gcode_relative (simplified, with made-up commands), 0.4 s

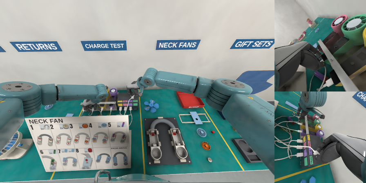R 540 28 148, 0 0 -100, 62 78 0, 11, tips 16 31 125, 22 58 125, 5 56 125. L 502 317 50, 0 5 -100, 2 -100 -5, 6, tips 15 -36 124, 21 -57 125, 0 -57 125. Base. Head 0 46. Camera 133 0 608, 70 0 -72, 0 -100 0

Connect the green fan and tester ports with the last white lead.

T1 G91 G1 X0.0 Y0.0 Z0.0 A0.0 B0.0 C0.0 S0.1
T2 G91 G1 X-6.2 Y1.0 Z-1.0 A0.1 B-0.1 C-1.3 S0.0
T2 M100 (thumb) -2.6 11.8 10.5
T2 M100 (index) 0.9 -7.9 5.9
T2 M100 (middle) 0.2 -3.4 1.9
